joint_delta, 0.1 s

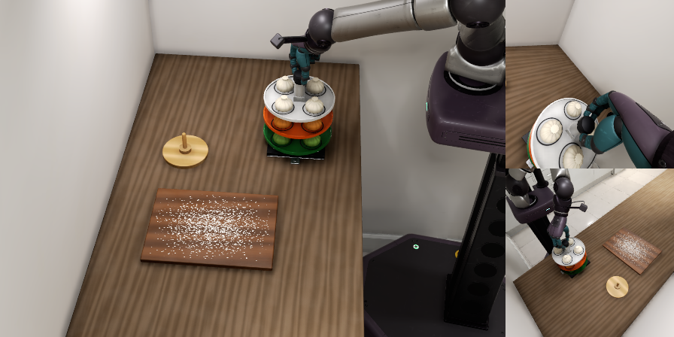R joints -77 46 -72 115 11 39 70, 469 49 215, 0 0 -100, 46 -89 0, 29, tips 14 22 124, 24 67 126, 6 66 126, -10 41 66, -21 39 60. Torso joints 816. Base. Camera 235 1464 1309, 17 -69 -71, -97 -24 0

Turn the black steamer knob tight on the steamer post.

R557604485380573745696484t503512498i499494499m500497498r500500498l500501498 B500500500
